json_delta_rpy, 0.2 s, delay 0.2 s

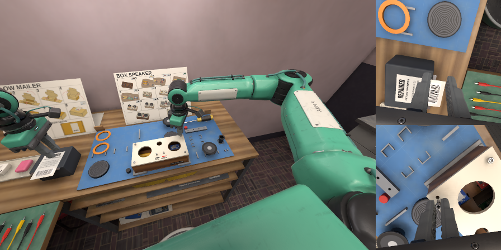R 544 -125 115, 0 0 -100, -83 55 0, 8. L 537 343 181, -1 0 -100, -100 8 1, 22. Base. Camera 133 -25 572, 68 -23 -70, -32 -95 0

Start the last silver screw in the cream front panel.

{"right": {"position": {"x": 0.6, "y": -0.7, "z": -3.6}, "rotation": {"roll": 0.2, "pitch": -0.1, "yaw": 0.0}, "grip": 0.00}}
